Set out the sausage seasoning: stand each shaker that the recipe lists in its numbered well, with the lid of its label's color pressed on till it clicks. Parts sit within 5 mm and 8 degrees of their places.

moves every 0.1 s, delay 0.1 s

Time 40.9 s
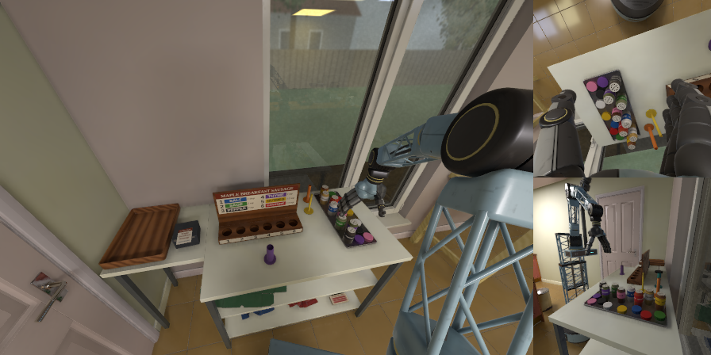C535 R611654402500600500401500517152t500408676i530590678m500590678r470590678e582525306

hold
B500500496
B500500486
B500500472
R502500499 B500500459
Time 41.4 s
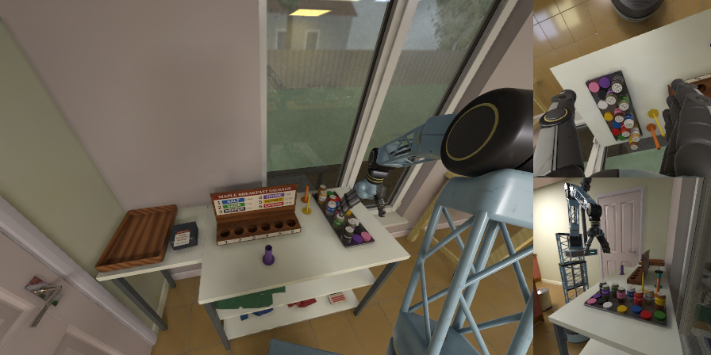C535 R611653402500600500401500517152t500408676i530590678m500590678r470590678e582525307

B500500447
R502500499 B500500438
B500500431
B500500428
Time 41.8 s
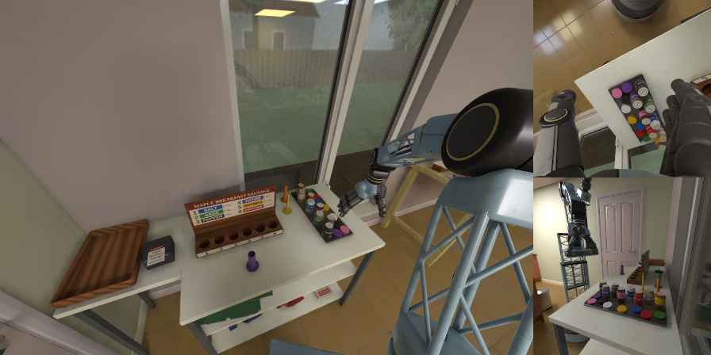C535 R612654401500600500401500517152t500408676i530590678m500590678r470590678e580525307

B500500427
B500500429
B500500434
B500500442
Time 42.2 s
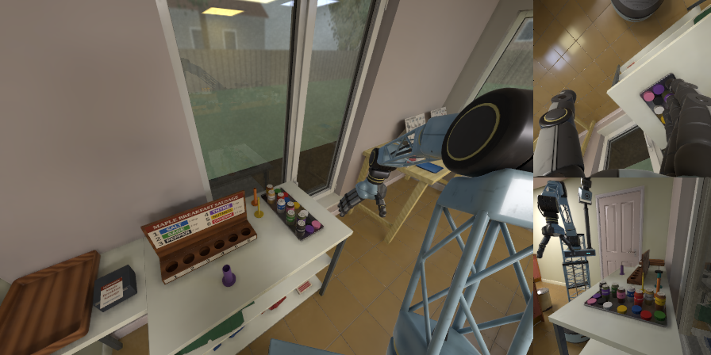C535 R612654401500600500401500517152t500408676i530590678m500590678r470590678e582525306

B500500452
B500500465
B500500479
R498500501 B502500492
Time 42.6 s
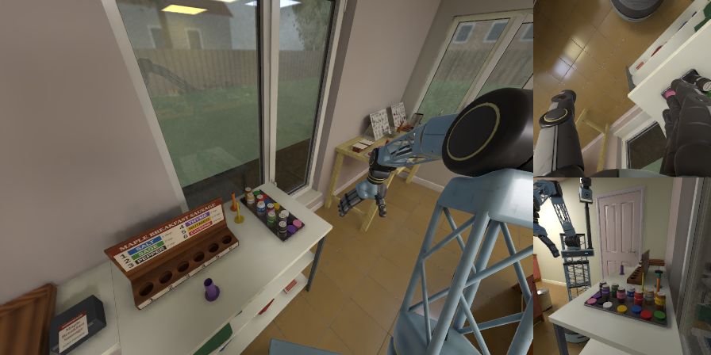C535 R611654401500600500401499517152t500408676i530590678m500590678r470590678e582525306

R497499501 B510500499
B523500501
B537500500
B549500500
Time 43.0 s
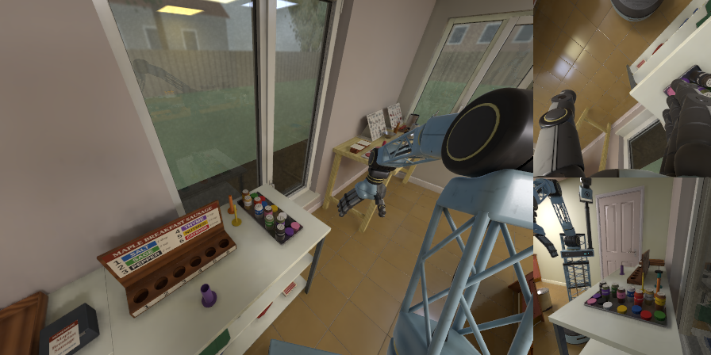C535 R611653402500600501401500517152t500408676i530590678m500590678r470590678e582525307

B557500500
B562500501
B563500501
B560500500
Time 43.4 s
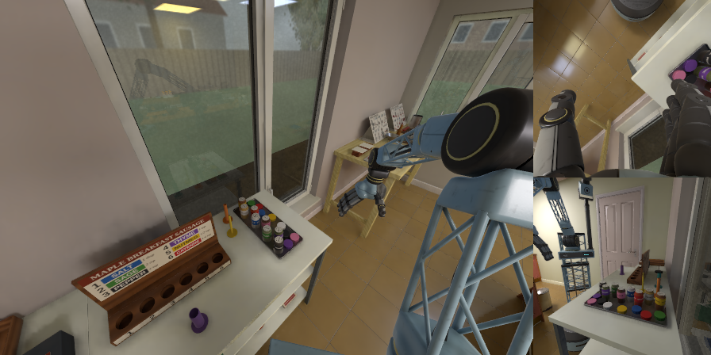C535 R611653402500600500401500517152t500408676i530590678m500590678r470590678e581525303

B553500500
B543500500
B530500500
B516500500
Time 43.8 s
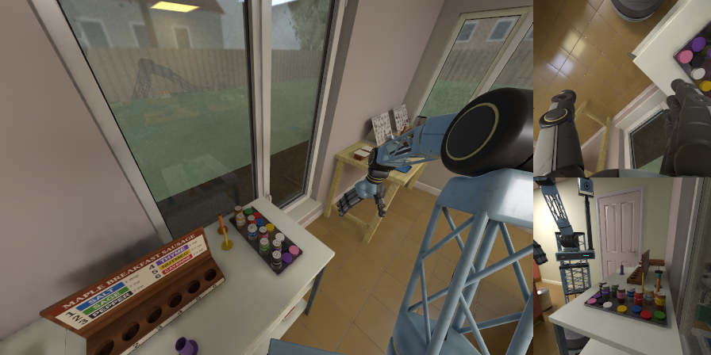C535 R611654401500600500401500517152t500408676i530590678m500590678r470590678e582525306

hold
hold
R500500499
hold
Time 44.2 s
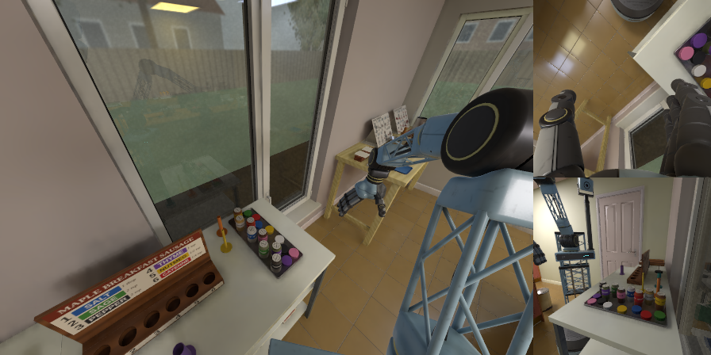C535 R611653402500600500401500517152t500408676i530590678m500590678r470590678e582525307

hold
hold
hold
Ri500504499r500504499
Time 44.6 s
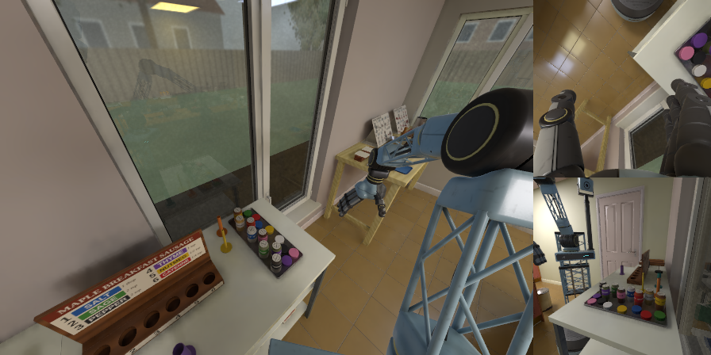C535 R611654402500600500401500517152t500408676i530590678m500590678r470590678e582525306

Ri500514494r500514494
Ri500522488r500522488
Ri500520488r500522487
Ri500516489r500516489
Ri500515489r500513490
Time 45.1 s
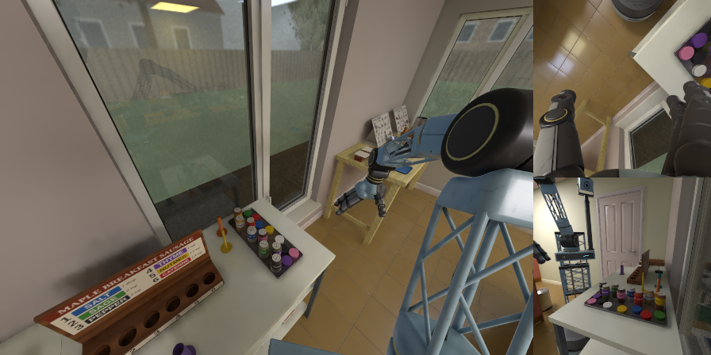C535 R611654402500600500401500517152t500407676i530612667m500590678r470614666e582525306

Ri500511491r500506495
Rr500509492
Rt500501500r500505495
R493502501500499500500t500504500m500496500
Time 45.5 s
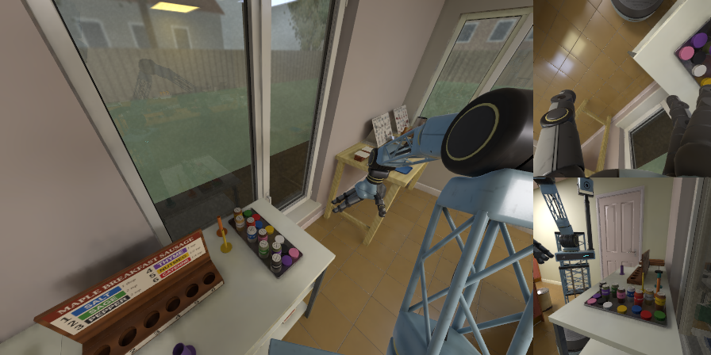C535 R611654402500600500401500517152t500407676i530624657m500590678r470622659e582525306

R484504502501498500500t500507500m500493500
R470507504502496500500t500510500m500490500
R458510505502494500500t500511500m500490500
R450513505502493500500t500510499m500490499
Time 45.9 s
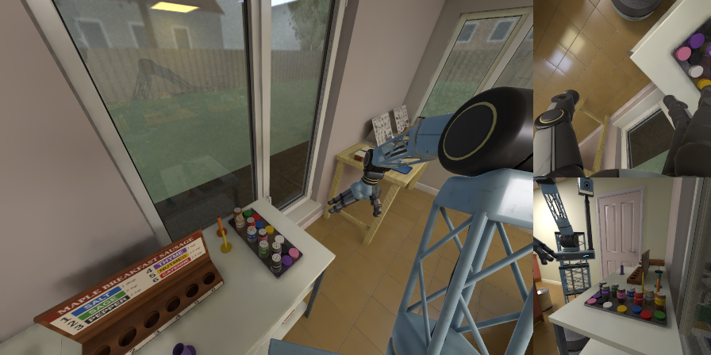C535 R602656403500600502401500513142t500416676i530625657m500581679r470620661e579525307

R447514506503493500500t500508499m500490499
R445514507503493500500t500506500m500490500
R445514506503493501500t500506500m500489500
R446514507503492501500t500507500m500489500
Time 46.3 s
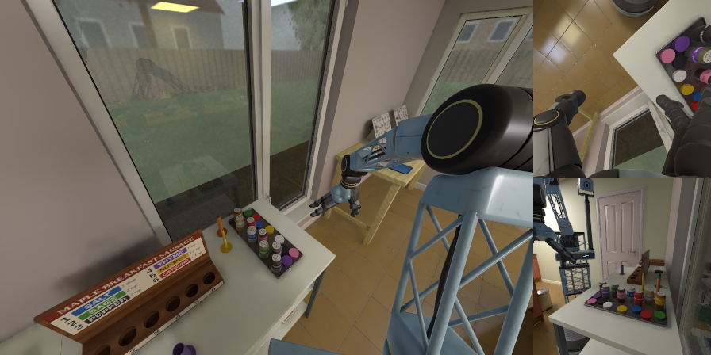C535 R580661406500600505400500503120t500425676i530625657m500568678r470620661e573525309

R446514507503492501500t500508500m500488500
R446513507503493501500t500508500m500489500
R446513507503493501500t500508500m500488500
R446514506503492501500t500508500m500488500
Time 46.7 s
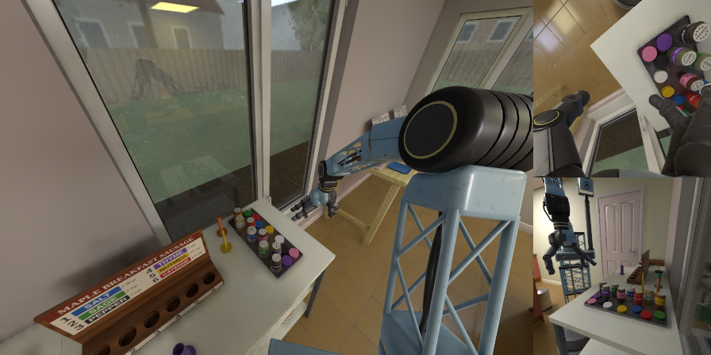C535 R558667409498600509400499492098t500434676i530625657m500554678r470620661e566526313

R446514506503492501500t500509500m500488500
R446514506503493502500t500509500m500495500
R445513507503493502500t500510500m500495500
R446514507504492502500t500509500
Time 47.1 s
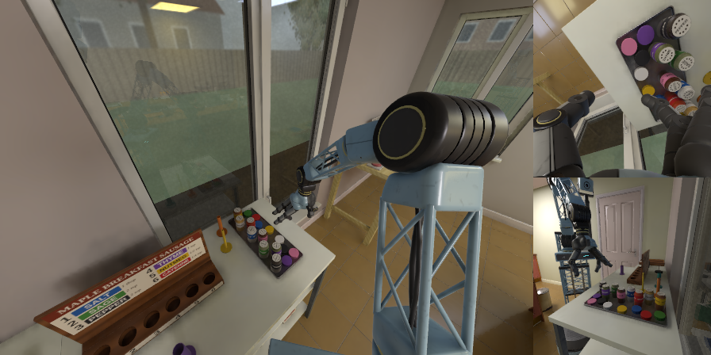C535 R535673411496599513402498482077t500443676i530625657m500543678r470620661e559529319

R446514507503492501500t500509500
R446514507503493501500t500510500
R446514507503493502500t500503499i500499501m500493499r500504496e475511515
R447515507503492502500i500500501m500499500r500505495
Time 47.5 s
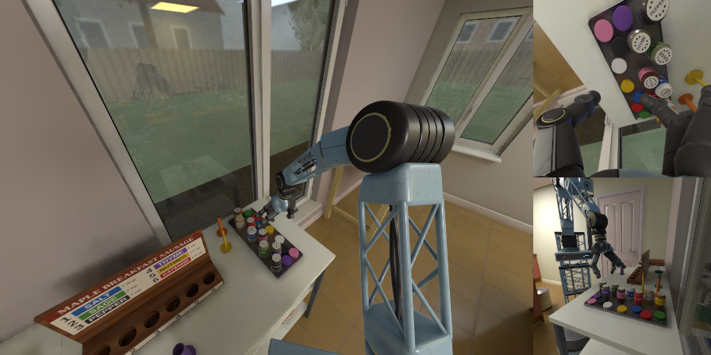C535 R512679415493598516404498471064t500453676i530625657m500541678r470620661e550534326

R447516506503492502500t500502500m500501500
R448521506503493502500t500503500r500505496
R451526506503493502500t500504500
R459531505503494501500r500505496
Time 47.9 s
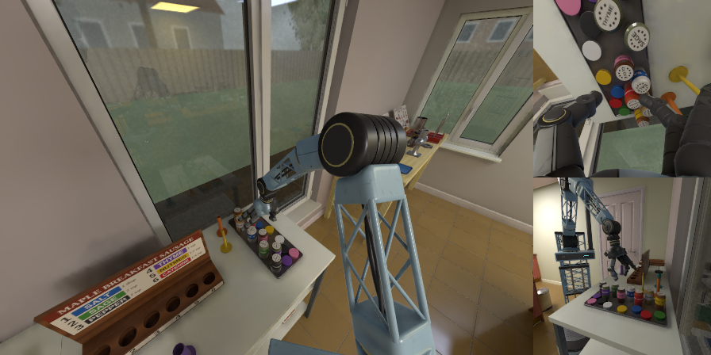C535 R493686417489598518408497462062t500455676i530624658m500540678r470620662e542539332

R468535504502495501500i500501499r500504496
R481532502r500502498
R492525501501499501500
R499513500i500502498
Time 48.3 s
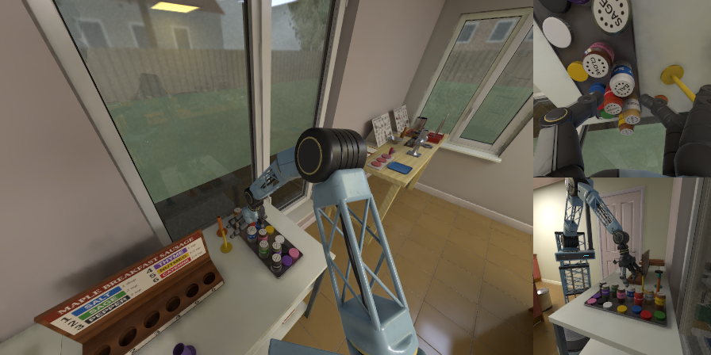C535 R479699419487597519410497456061t500457676i530623658m500540678r470624657e533549340

R501505499
R501500500
hold
hold
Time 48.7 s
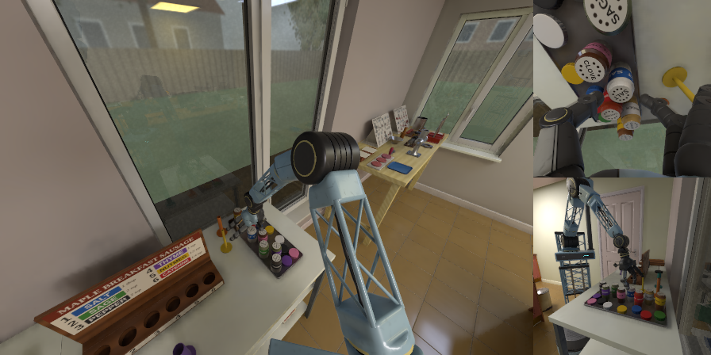C535 R478703419487597520411497455061t500457676i530623659m500540678r470625657e532550341

R501507501
R501515502
R501518502
R500515501
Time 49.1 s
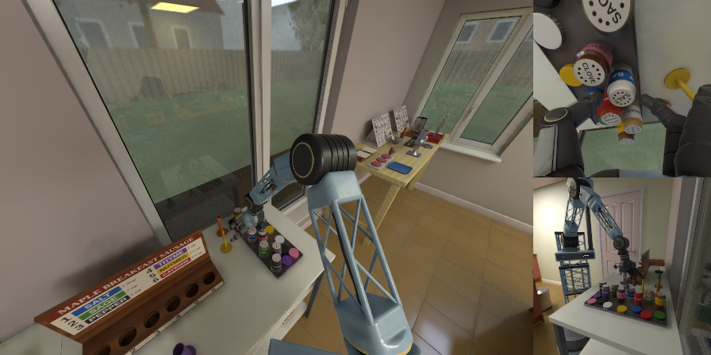C535 R478708420487597520411497455061t500457676i530623659m500540678r470625657e531553343

R500508500
hold
hold
R501500499
hold
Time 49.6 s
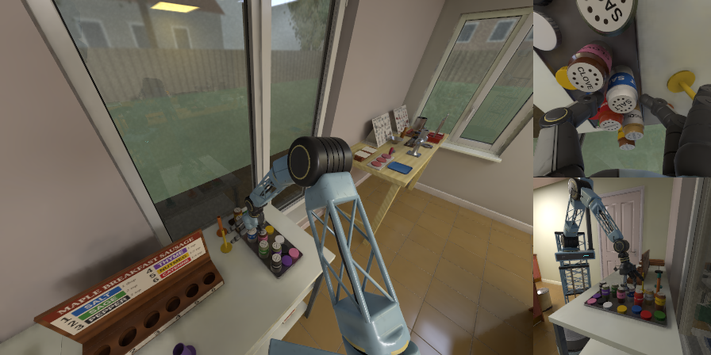C535 R478710420486597520411497455061t500457676i530623659m500540678r470625657e530555345

hold
R500500500t500503500i500502498m500497500
R500501500t500507500m500495500
Rt500505500
Rt500505500m500495500
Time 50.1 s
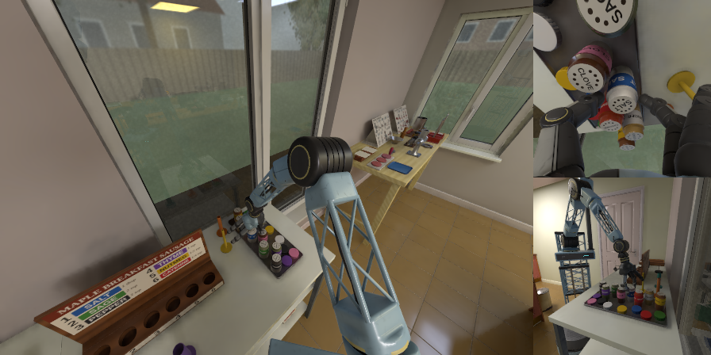C535 R478710420487597520411497455056t500459676i530622659m500538678r470625657e530555345

Rt500501500m500499500
Rt500507499i500501499m500489498r500497503
R500498500t500515496i500497502m500478494r500493506
R500490500t500520494i500493505m500470490r500493506
R500480500i500492506m500472491r500492506
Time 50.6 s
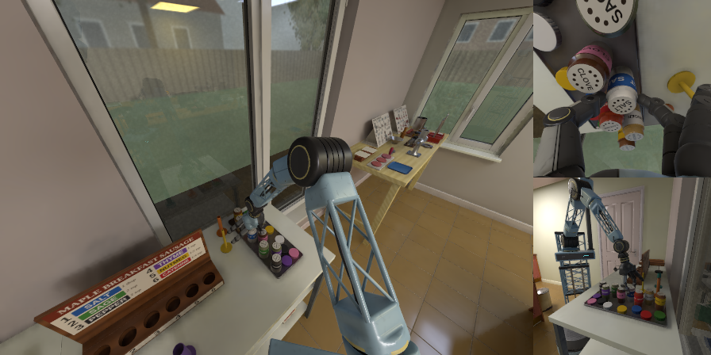C535 R478710420487597520411497455049t500462676i530618663m500535678r470620661e531554344

R500466500t500520495i500495504m500470491r500492506
R500454500i500498501r500492506
R500447499r500492505
R499448495500498500500i500499500r500492505
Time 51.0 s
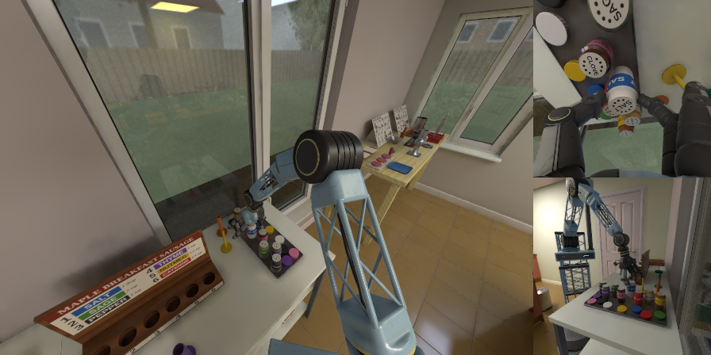C535 R478695420486597520411497455048t500463675i530609670m500535678r470611668e535545337

R493466483500491500500i500495503m500470490r500492505
R486487470499485500500i500493504r500492505
R478499460499482500500e502491490
R473500456500482500500e497491488
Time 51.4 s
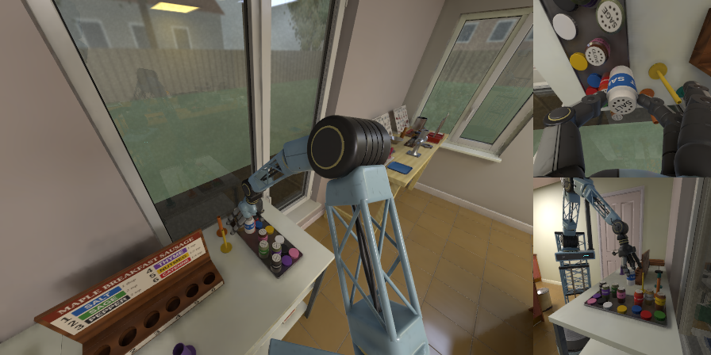C535 R474683411484597518418497443048t500463675i530604672m500535678r470602674e539539330

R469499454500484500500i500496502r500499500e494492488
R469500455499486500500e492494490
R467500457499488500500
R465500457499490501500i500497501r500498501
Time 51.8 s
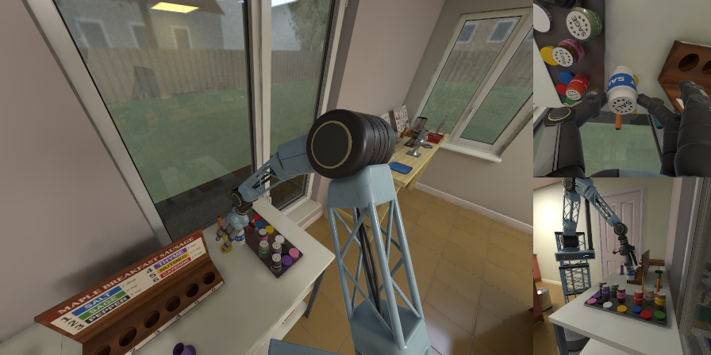C535 R463683395481597515431497427048t500463675i530600674m500535678r470599675e536536327

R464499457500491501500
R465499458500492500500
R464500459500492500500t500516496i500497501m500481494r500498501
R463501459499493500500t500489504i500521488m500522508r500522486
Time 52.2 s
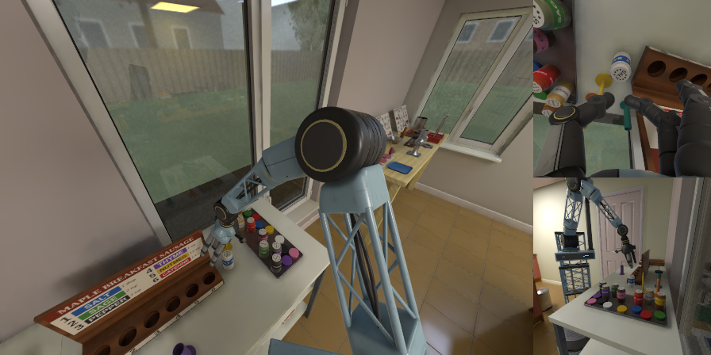C535 R448683377478597512442497419008t500478672i530597675m500509670r470598675e529534322

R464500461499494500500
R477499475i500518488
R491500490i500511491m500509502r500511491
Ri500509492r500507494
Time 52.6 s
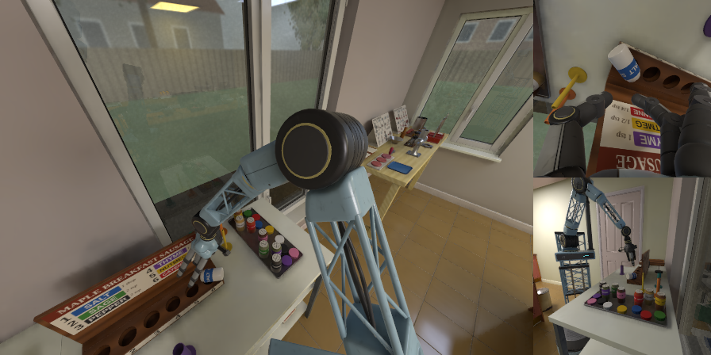C535 R435683362478597510448497414038t500469676i530616664m500530677r470618662e522533318

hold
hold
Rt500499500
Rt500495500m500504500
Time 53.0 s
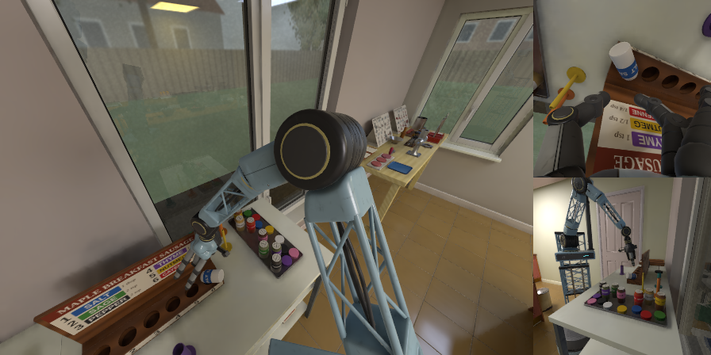C535 R434683362478597510448497414040t500467676i530624657m500531678r470624657e521534318

Rt500492500m500508500
Rt500491500m500509500
hold
hold
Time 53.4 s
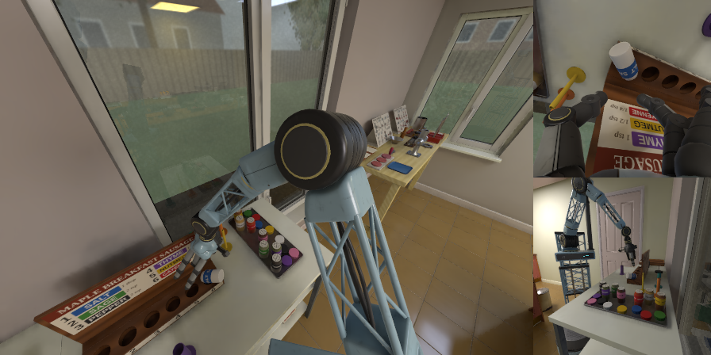C535 R435683362478597510448497414053t500461676i530624657m500537678r470624657e521534318

hold
hold
R500504499500497499500t500499500
R501508498499494498500t500497500m500502500
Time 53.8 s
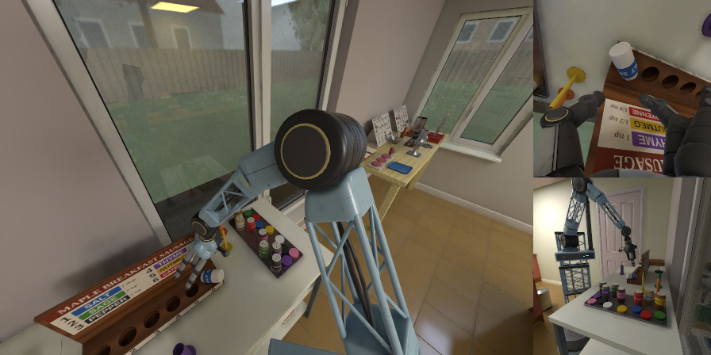C535 R434684362478597509450497414059t500458676i530624657m500540678r470624657e521534318

R501513497499491498500
R501517497498489497500
R501519496498488497500
R501519497499487496500
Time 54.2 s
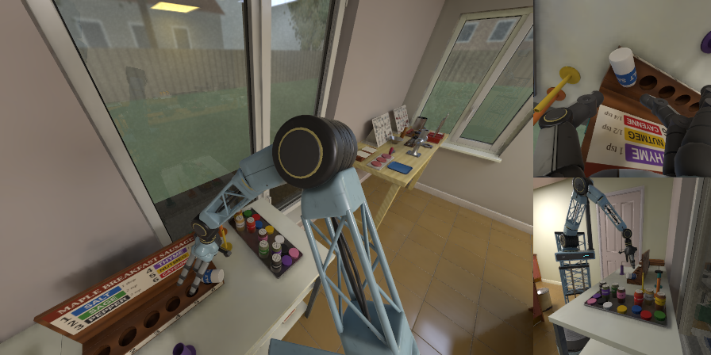C535 R435690360481598504463497407063t500456676i530624657m500542678r470624657e521539325

R501519497499487496500
R501519495499487496500
R501519496499488497500
R501517496499488497500
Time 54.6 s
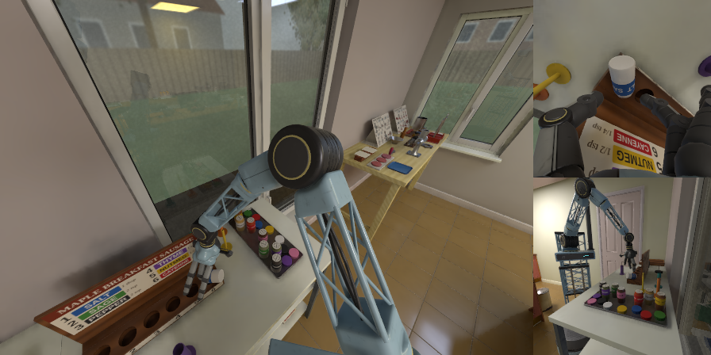C535 R435699359486599500481497402063t500455676i530624657m500542678r470624657e518545331

R501513497499491497500
R501508498500494498500
R500504499
hold
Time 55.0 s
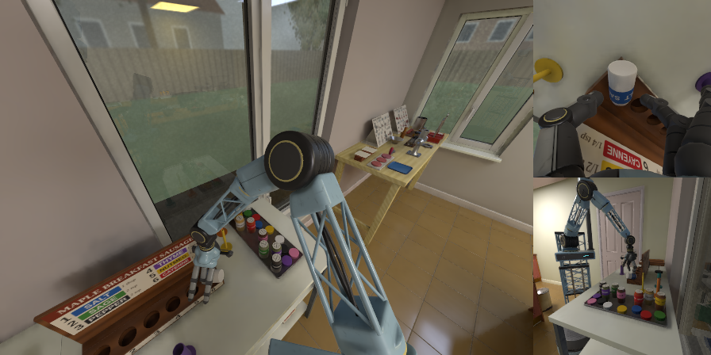C535 R436703358489599498491497400063t500455676i530624657m500542678r470624657e517549334

R501500500
hold
hold
hold
R500507500
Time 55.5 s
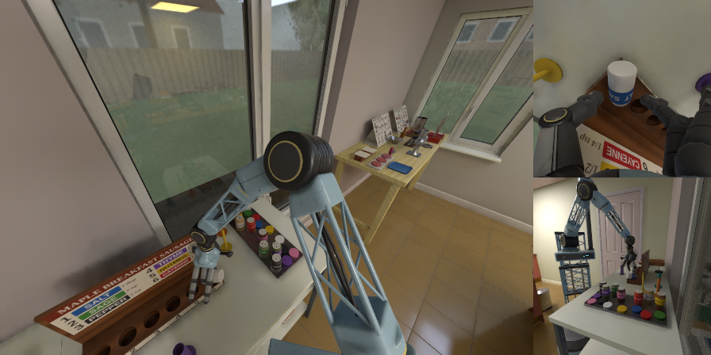C535 R436703358489599498490497401063t500455676i530624657m500542678r470624657e517548334

R501514501
R501517501
R500515501
R500514499
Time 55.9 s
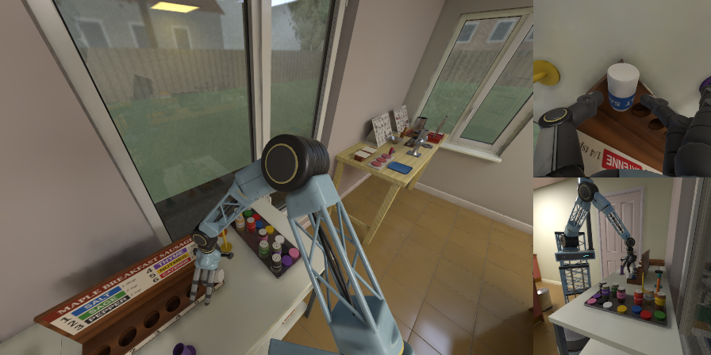C535 R436707358489599498490497401063t500455676i530624657m500542678r470624657e515551336

R500514499
R500513500
R501511500
R501506500
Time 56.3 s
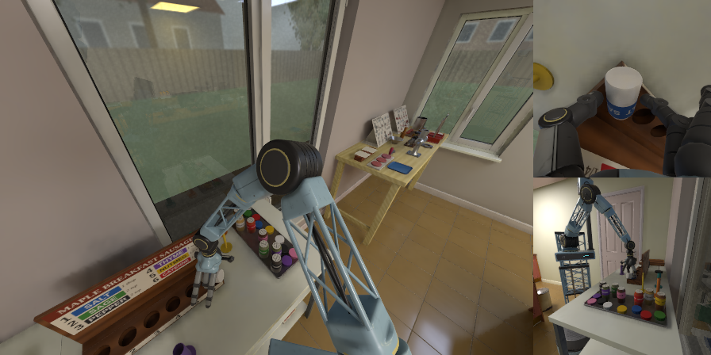C535 R436714358489599498490497401063t500455676i530624657m500542678r470624657e512555338

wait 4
Rt500502500m500499500
Rt500505500m500495500
Rt500509500m500492500
Rt500503500m500499500
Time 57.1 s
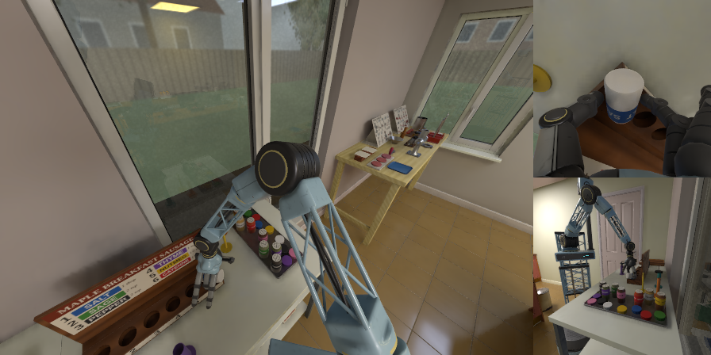C535 R436715358489599498490497401059t500458676i530624657m500540678r470624657e512555338

Rt500507499i500498502m500490498r500498502
Rt500514497i500495505m500478495r500495504
Rt500523494i500493506m500466489r500493506
Rt500523493i500492506m500466488r500492506
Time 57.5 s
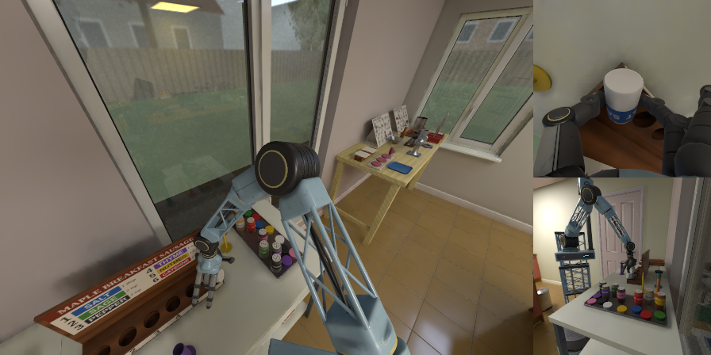C535 R436715358489599498490497401049t500462676i530622659m500535677r470621660e512555338

Rt500526492i500492506m500464487r500492506
Ri500492506r500492506
Ri500492505r500492505
Ri500492505r500492505
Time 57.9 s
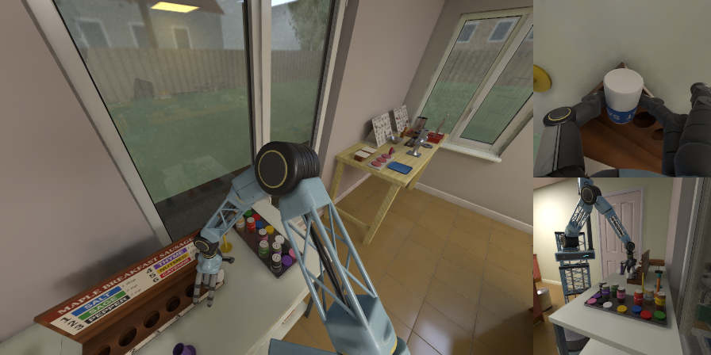C535 R436715358489599498490497401048t500463675i530612667m500534677r470612667e512555338

Ri500492505r500492505
Ri500492505r500492505
Ri500492505r500492504
hold
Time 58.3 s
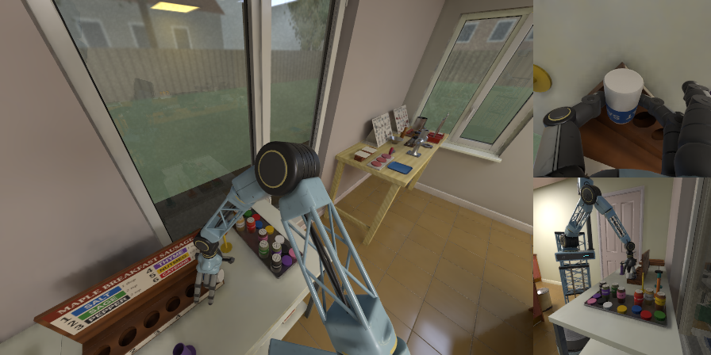C535 R436715358489599498490497401048t500463675i530602673m500534677r470602673e512555338

hold
Ri500499500r500496501
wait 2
R501492500i500498501
R502484498
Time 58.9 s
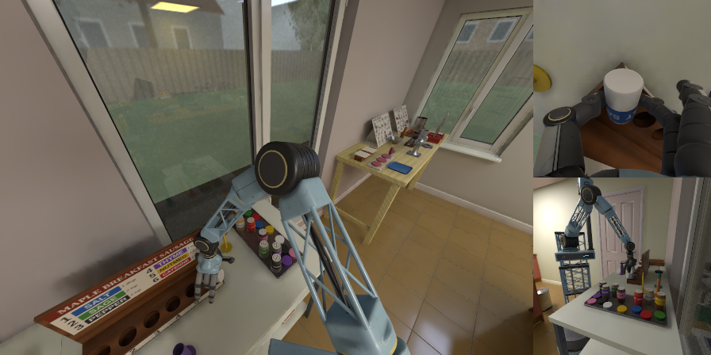C535 R436715358489599498490497401048t500463675i530598675m500534677r470594676e512555338

R510478492500499502500
R520478484500498503500
R531484478500498506500
R538493471500497507500
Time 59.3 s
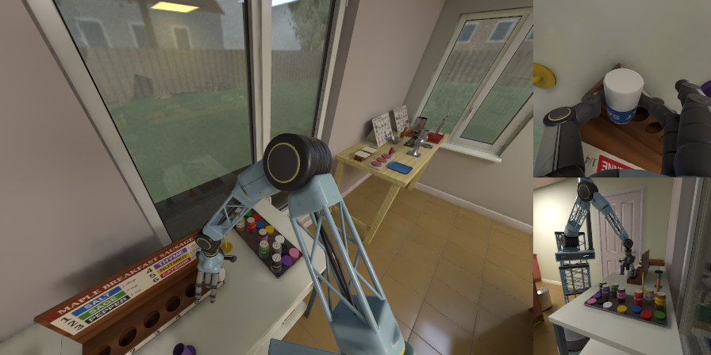C535 R440707355487599498492497400048t500463675i530596676m500534677r470594676e518549335

R543500468499497508500
R543502468499497508500
R543504468499497508500
R542507468499497508500
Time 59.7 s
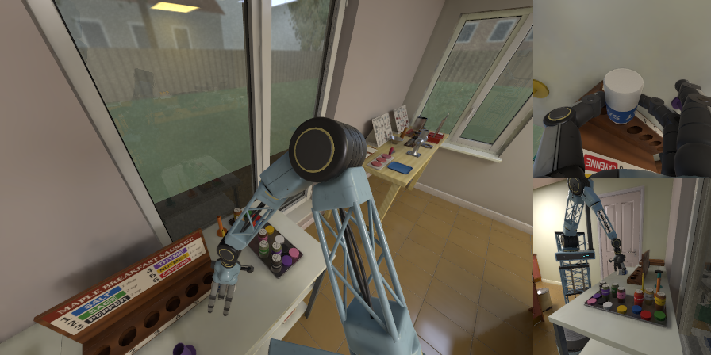C535 R458706341475597498496497400048t500463675i530596676m500534677r470594676e533539329

R539511470499497507500
R536515473499497507500
R530522477499498505500
R522527483499498504500e487516515
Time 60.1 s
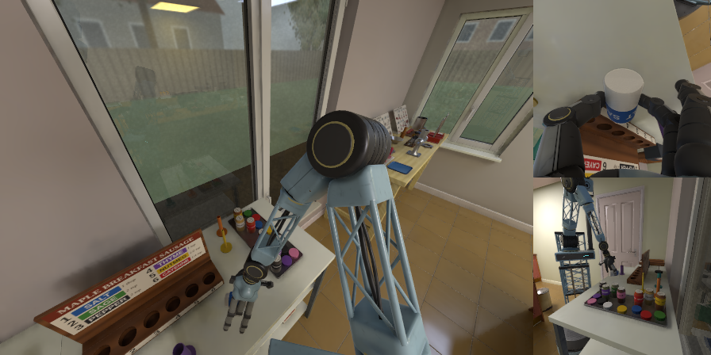C535 R474712329465593496501496400048t500463675i530596676m500534677r470594676e537539331

R511525491e483518516
R505519497e484515512
R502510500e489508505
R500503500e495502501
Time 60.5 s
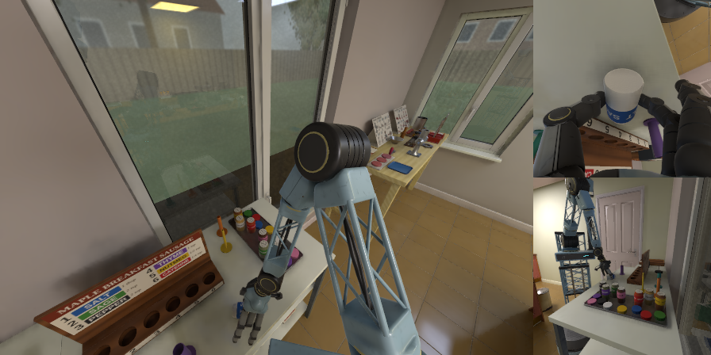C535 R478721325462592495502495400048t500463675i530596676m500534677r470594676e532545335

Re499500499
hold
hold
R500504500
